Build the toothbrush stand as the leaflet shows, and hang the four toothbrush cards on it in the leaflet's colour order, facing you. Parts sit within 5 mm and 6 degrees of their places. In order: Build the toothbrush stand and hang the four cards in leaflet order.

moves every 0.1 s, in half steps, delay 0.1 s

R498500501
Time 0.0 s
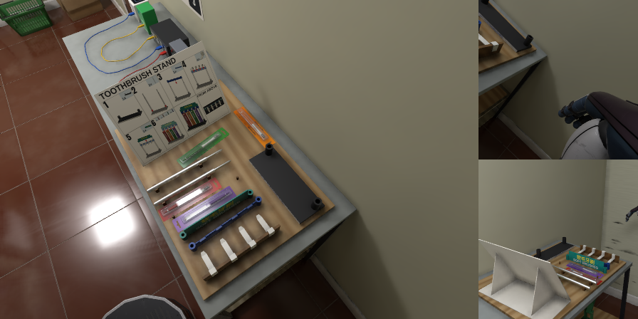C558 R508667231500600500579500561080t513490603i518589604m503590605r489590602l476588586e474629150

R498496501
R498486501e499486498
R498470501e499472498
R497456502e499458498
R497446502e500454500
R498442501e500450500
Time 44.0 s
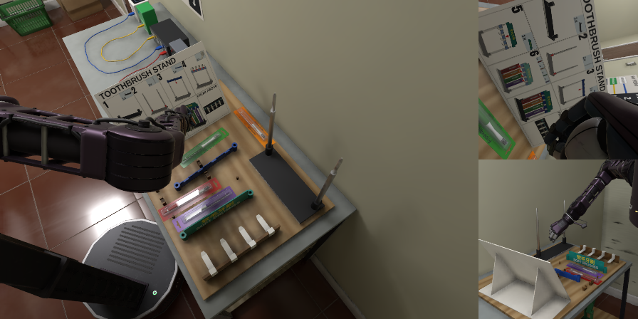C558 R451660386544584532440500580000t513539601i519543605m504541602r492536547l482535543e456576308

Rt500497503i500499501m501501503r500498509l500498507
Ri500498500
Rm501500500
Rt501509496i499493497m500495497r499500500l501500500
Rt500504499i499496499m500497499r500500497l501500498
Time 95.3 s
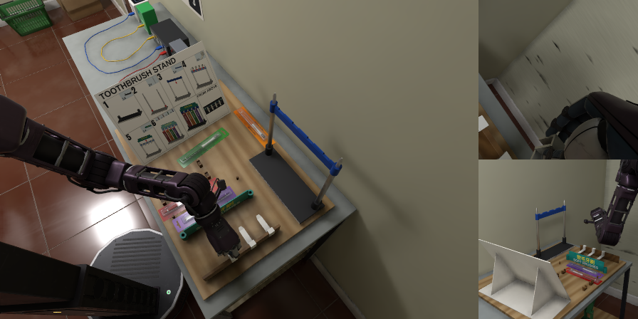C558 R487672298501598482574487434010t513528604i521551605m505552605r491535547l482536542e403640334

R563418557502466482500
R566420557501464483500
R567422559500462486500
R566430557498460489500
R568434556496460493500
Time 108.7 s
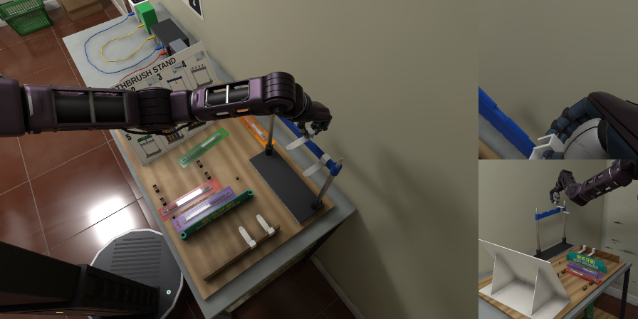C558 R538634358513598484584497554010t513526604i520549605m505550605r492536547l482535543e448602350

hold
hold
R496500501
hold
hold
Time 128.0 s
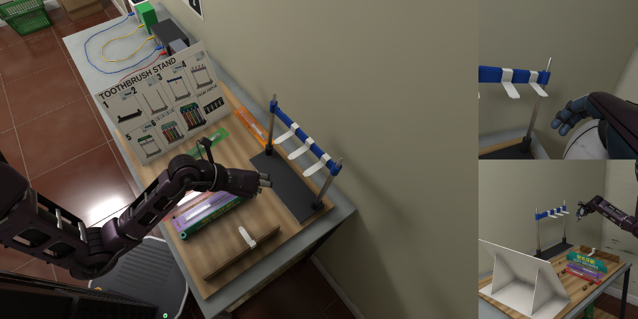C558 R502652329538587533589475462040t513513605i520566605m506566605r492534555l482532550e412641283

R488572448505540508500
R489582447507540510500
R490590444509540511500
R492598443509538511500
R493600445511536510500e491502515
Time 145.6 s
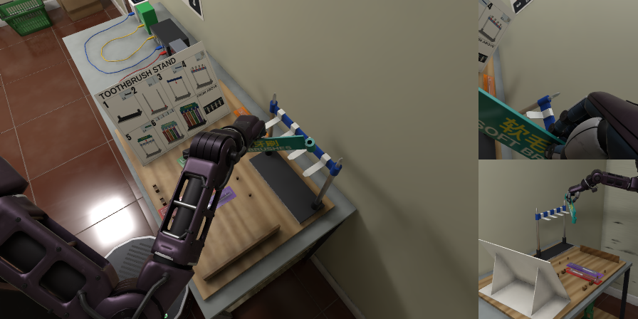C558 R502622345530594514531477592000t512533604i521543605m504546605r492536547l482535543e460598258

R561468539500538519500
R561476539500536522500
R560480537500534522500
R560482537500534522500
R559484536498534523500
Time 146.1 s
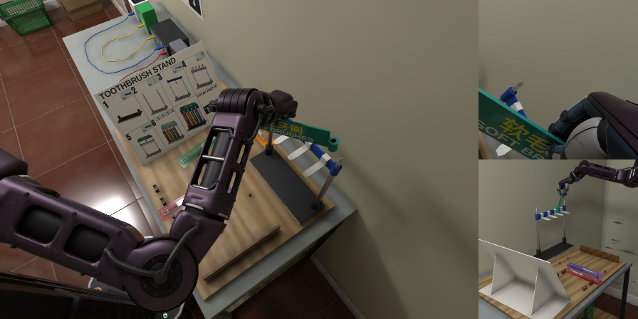C558 R517616354517598507560484578000t512533604i521543605m504546605r492536547l482535543e471585273

R558484534498532523500
R559486528500532522500e524320577
R556490523501528516500e510346592
R542506528502522513500e501412597
R529520526t505519492i496489495e499466579
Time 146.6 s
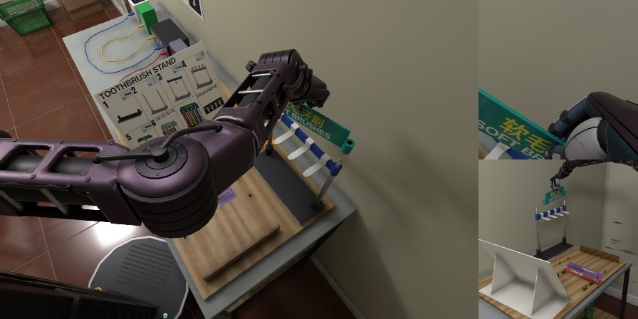C558 R531613361501600503579498561000t512533604i521543605m504546605r492536547l482535543e476553292

R520528520502506503500e500494559
R511520510
hold
hold
hold
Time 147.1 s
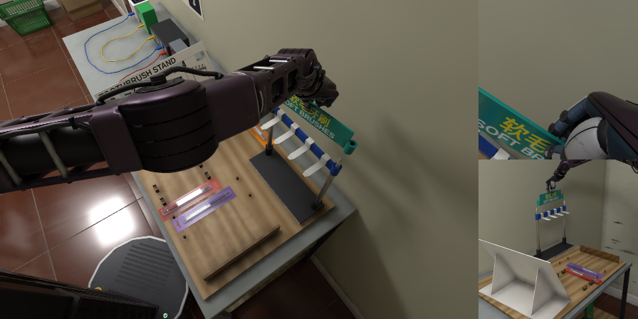C558 R535618364498600504582499557000t512533604i521543605m504546605r492536547l482535543e476552299

R494498499
hold
R493498497
hold
hold
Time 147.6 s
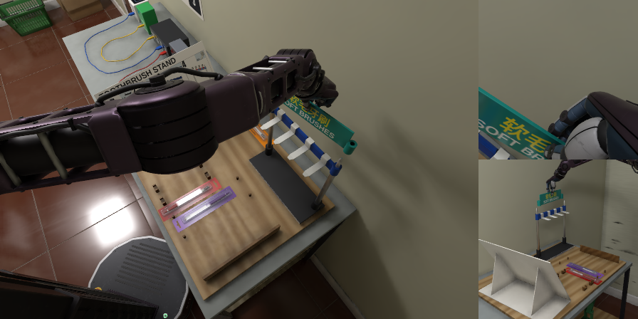C558 R535617364498600504582499557000t512533604i521543605m504546605r492536547l482535543e476552299

hold
Ri495488494
hold
R496498498499504498500
R496498498501508497500i502488495
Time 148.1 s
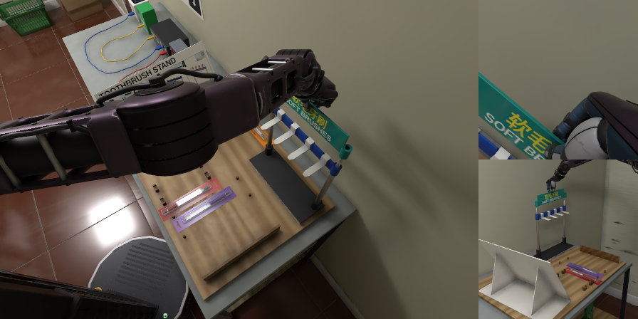C558 R535618364498600504582499557000t513533604i514544605m504543604r492536547l482535543e476552299

R494498499499514496500t504519492m501495497
R494498499499518496500
R494498499499518496500t501520492i496487494m500494497
R496498498499516496500
R497498499499510496500
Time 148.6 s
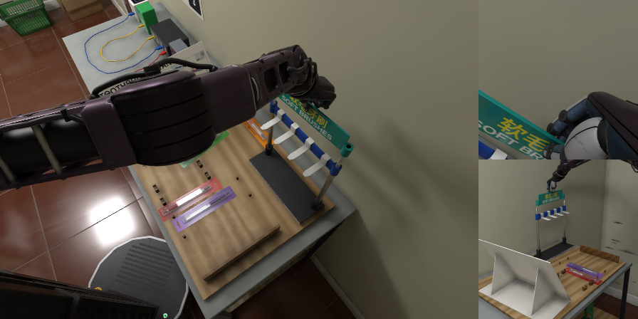C558 R535618364502600504589496546000t513532605i523541604m505546605r492536547l482535543e475549300

R497498499501506497500t503521491i494491495m499491495
hold
R496498498
hold
hold
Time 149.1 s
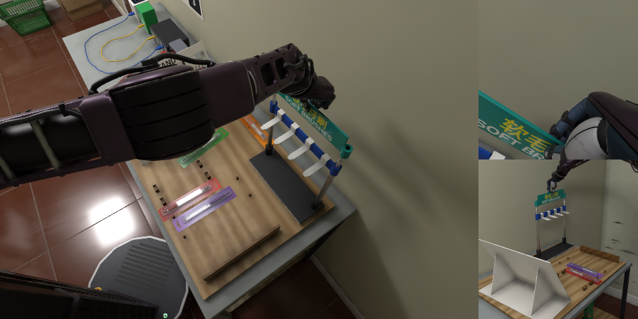C558 R535618363503600504590495544000t512532604i519543605m505545604r492536547l482535543e475548301

R496500501498504501500
R496500501497508502500
R496500501495510503500
R497500502493510504500
R498500501495510503500
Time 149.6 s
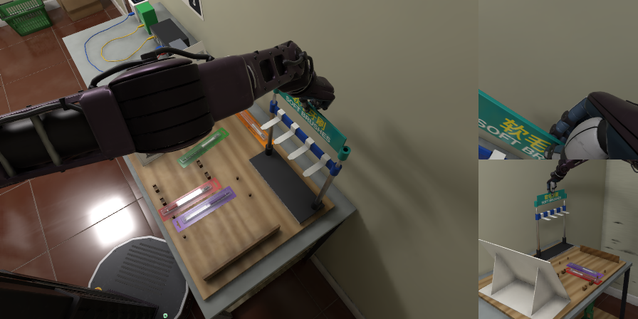C558 R535618364501600501592498539000t512532604i519543605m505545604r492536547l482535543e475548304

R497504499495508503500
R497508499
R496518498497502499500
R496522498
R496522498
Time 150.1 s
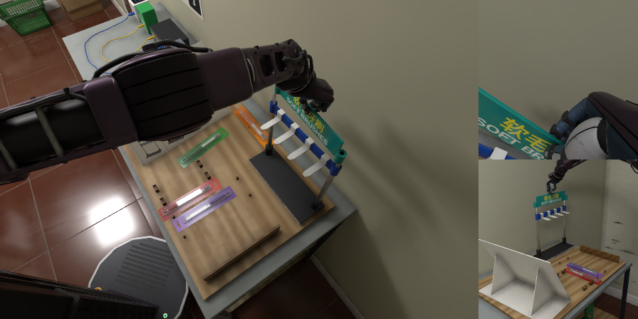C558 R535621364501600499594500535000t512533604i519543605m505545604r492536547l482535543e475548307

R496518498t504519492m500493497
hold
hold
hold
hold
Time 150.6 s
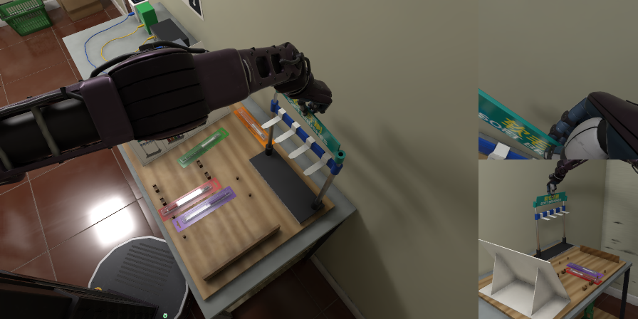C558 R534621364501600499594499535000t512531605i518542604m506544604r492536547l482535543e475549308

R500504500
R500494500t504521491i499491496m499495498
R500484500
R499478498
R494478499500500500500
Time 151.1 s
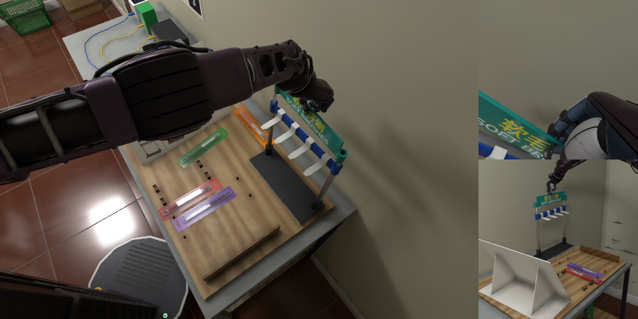C558 R535619364500600498594500535000t512532604i522541604m506545605r492536547l482535543e474548307

Rt504521491m499492496
hold
hold
hold
hold
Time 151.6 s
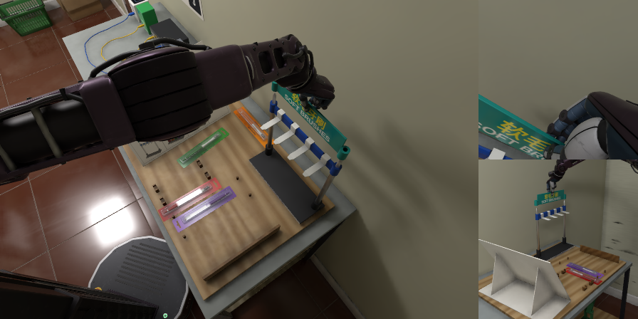C558 R535618364500600498594500535000t513532604i522541604m506545605r492536547l482535543e474547306

R499502498497498502500
R499506498494496502500
R500512500494496502500
R498518501
R497522499
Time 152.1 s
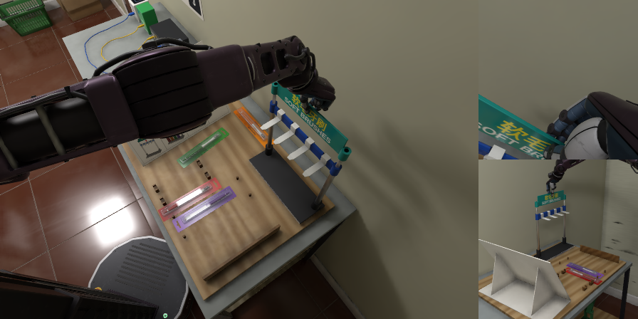C558 R536620364499600495593503537000t513532604i522541604m506545605r492536547l482535543e474549308

R496522498
hold
R494504499
Rt505521491i495491496
hold
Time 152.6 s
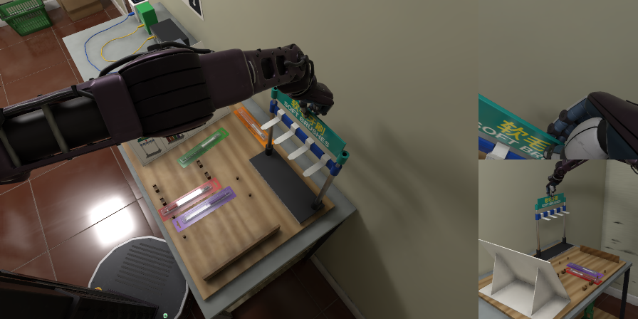C558 R535624364499600495593503537000t513532604i521542604m506545605r492536547l482535543e475550309

hold
hold
hold
R497512499
R497524499
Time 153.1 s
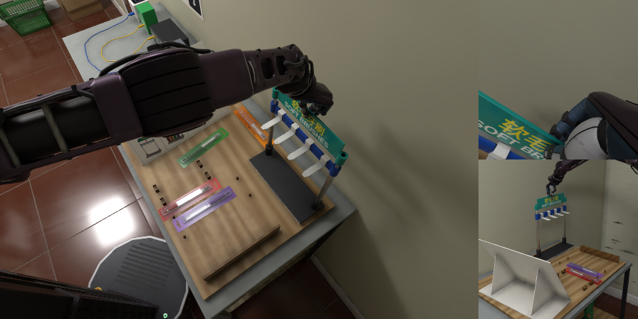C558 R535624364499600495593503537000t513532604i518543605m506545605r492536547l482535543e475551310

R496532498
R496528498
R496516498
hold
hold
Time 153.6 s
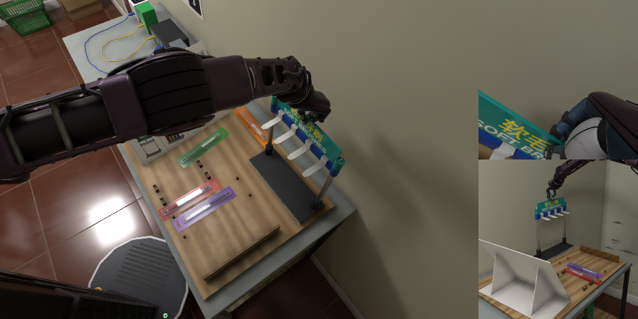C558 R536630364499600495593503537000t513532604i518543605m506545605r492536547l482535543e475553312

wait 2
Rt504516494i499492497m498493497
R497496499t501505498i500497499m499498499
Rt500499500i500501500m501501500
R494494499t500497500i500503500m501503500
R494480499t501496500i500505500m501505500
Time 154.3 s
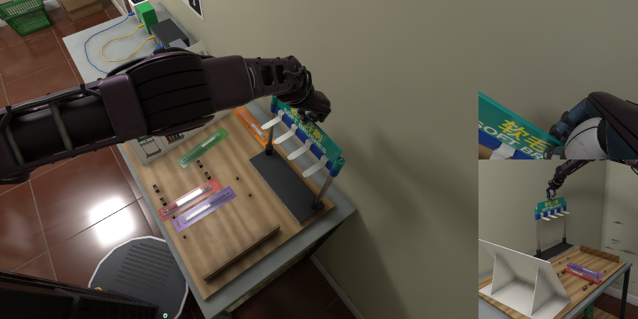C558 R536630364499600495593503537002t512530605i519544605m506547605r492536547l482535543e475553312

R492464495501500497500t501484500i499516500m500516500r500499503l500499503
R481452486505500492500t500483500i500519500m500517500
R463452472509500485500t500488500i501516500m499513500r500499506l501498505e500452433
R444466458515500479500r500499503l500500503e501464406
R432482451517502475500l500500502
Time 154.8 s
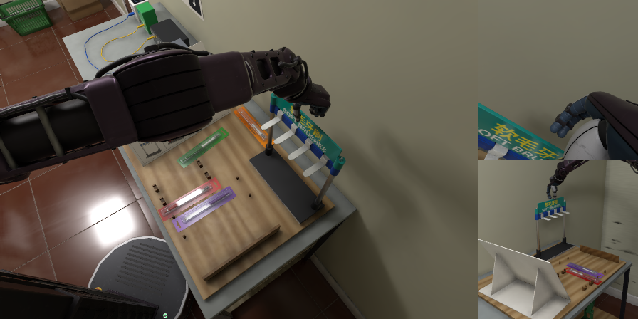C558 R532621361506600499593495537038t513514605i519564605m506565605r492534552l482533547e475545300

R433498455517500475500r500500502l500500501
R439504466515500479500l500500501
R452508474511500483500l500500501
R464506481508500487500r500500502l500500501
R479502490l501499501
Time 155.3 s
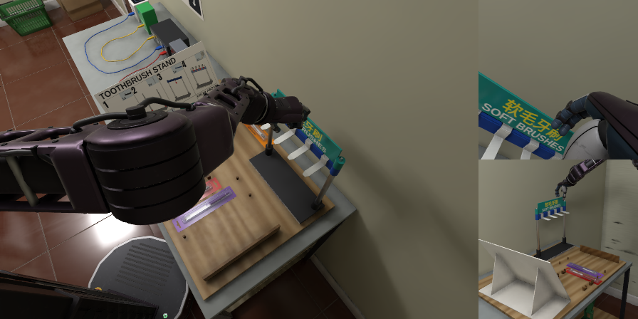C558 R519621352523597511590474535040t513513605i520566605m506566605r492534554l482534549e474547283

R490500495l501499501
hold
hold
hold
hold
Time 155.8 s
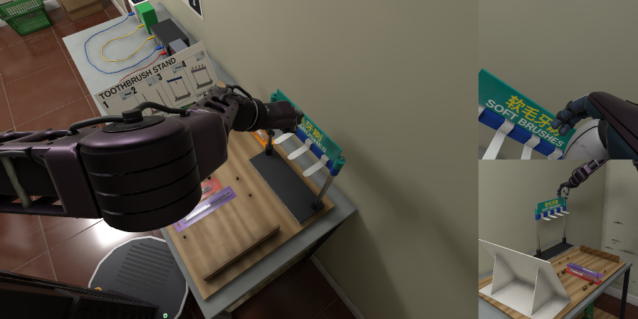C558 R518621351525596513590472534040t513513605i520566605m506566605r492534555l482533550e474547283

R498498501
R499498503
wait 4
R496502501
R493510500497496502500
R488522500491492504500
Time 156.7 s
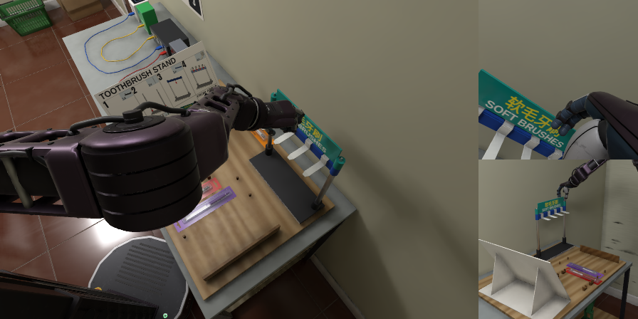C558 R518621351525596513590472534040t513513605i520566605m506566605r492534555l482533550e474547283

R483534499487488506500e505526497
R475544502483484506500e507538496
R469552501479480509500e507544496
R463564498473474510500e507552496
R456572495471468514500e506562494
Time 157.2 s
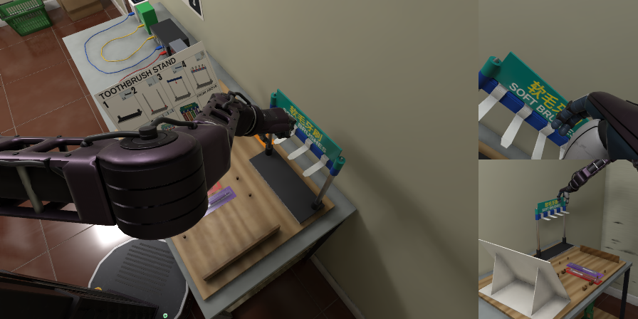C558 R513631351519598502586483548040t513513605i520566605m506566605r492534555l482533550e476556282

R449578495471464514500e503566491
R443582494472458516500
R438586493473454517500
R433588489473450517500e491582487
R429588487476446518500e485588481
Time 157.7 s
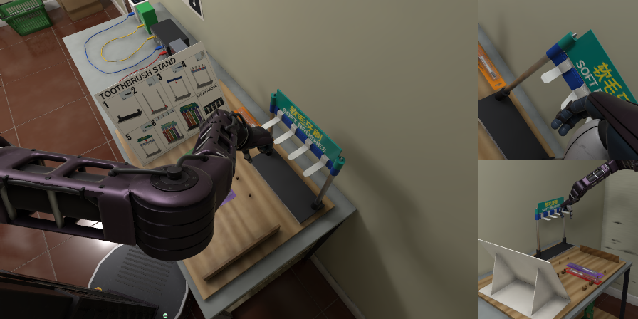C558 R500650349509598483566507575040t513513605i520566605m506566605r492534555l482533550e476573280

R425588484480442518500e479590478
R424584483485440517500e472590475
R423580481489440517500e465586472
R425576480495440515500e460584471
R426574479502440513500e454582470
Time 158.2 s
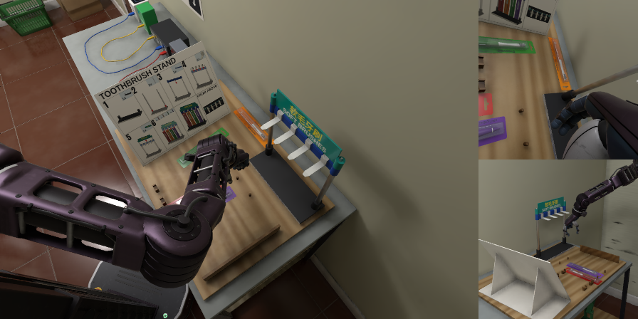C558 R483670344506596473523525594040t513513605i520566605m506566605r492534555l482533550e469594274

R428568478507442510500e450576468
R431562478510446508500e445572467
R435556478513450506500e443566468
R440552477517454504500e442560469
R444548477517458501500e440552470
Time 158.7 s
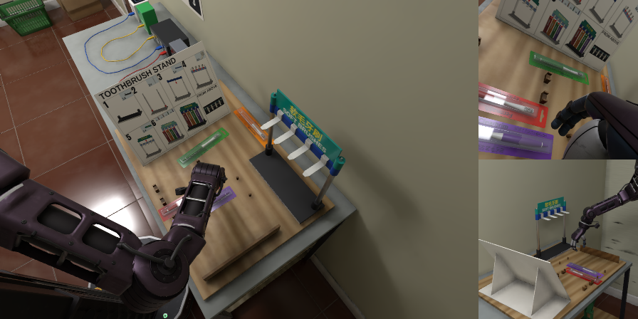C558 R467686339508598483478518596040t513513605i520566605m506566605r492534555l482533550e456610266

R448542479518464498500e439546473
R454538480518468495500e440540474
R459534481518472495500e446534476
R465530482517476494500e451528480
R470524484514482493500e456522481
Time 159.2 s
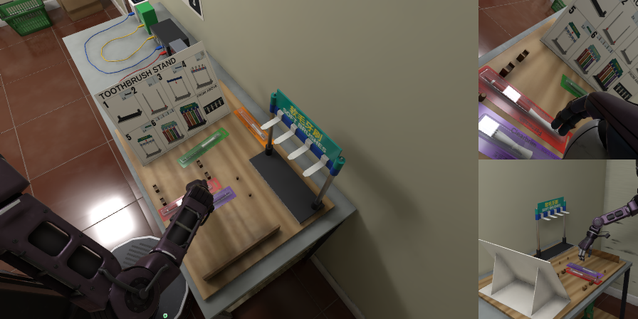C558 R456695335512599501453505588040t513513605i520566605m506566605r492534555l482533550e442620260

R476520485512486492500e461516485
R481514489510488493500e469514489
R485512491507492496500e478510493
R491508497505494497500e487506494
R496502501502498499500
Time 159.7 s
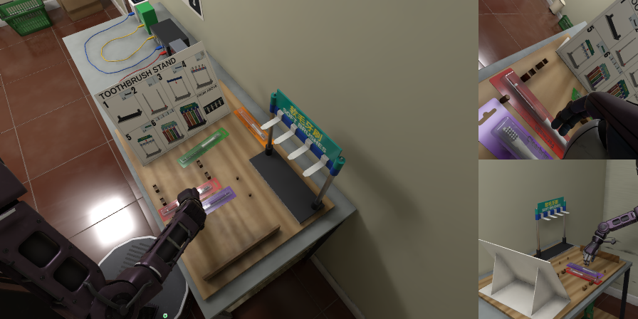C558 R452699332517598511444500583040t513513605i520566605m506566605r492534555l482533550e436623257

R498500501
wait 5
R499500503
hold
hold
hold
R498516504t500503500i500499500m500499500
R498534504t500510499i500496500m499496499r500500499l500500499
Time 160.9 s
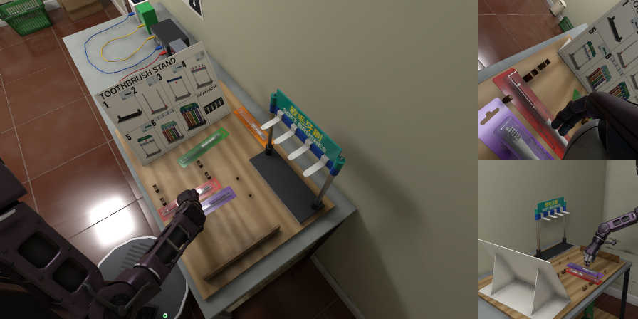C558 R452700332517598512444500583040t513513605i520566605m506566605r492534555l482533550e435623258

R497544502t500505499i500498500m499497499r499500500l500501500
R498542501t500499500m500499500l500500501
R498538501l500500501
R498532501
R498520501r501500500
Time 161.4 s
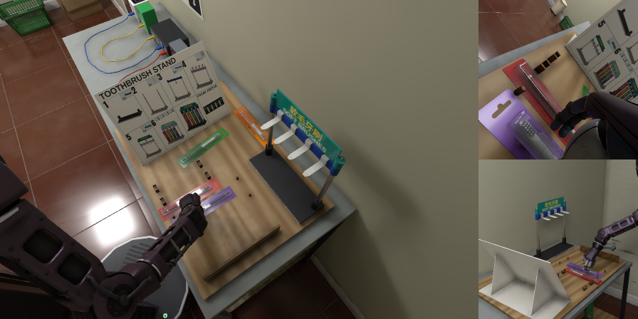C558 R452709332517598512444500583035t513516605i520564605m505564605r491534556l482533550e433627263

hold
hold
hold
Rt500506500i500495500m500495500
hold
R498500501i500498500m500495500
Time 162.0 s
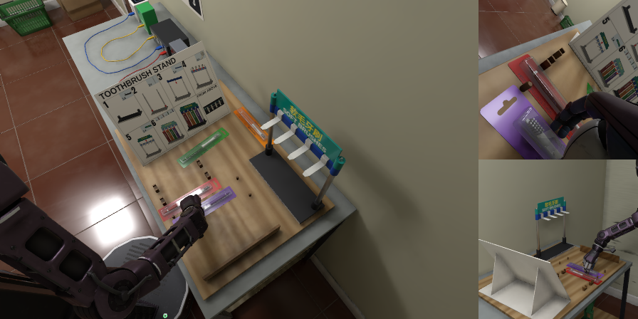C558 R452711332517598512444500583029t513519605i520561605m505560605r492534556l482533550e433628264

Rt500500499i500502500m500495500
Rm500495500
Rt500499500m500495500
Rm500495500
Rt500499500m500495500
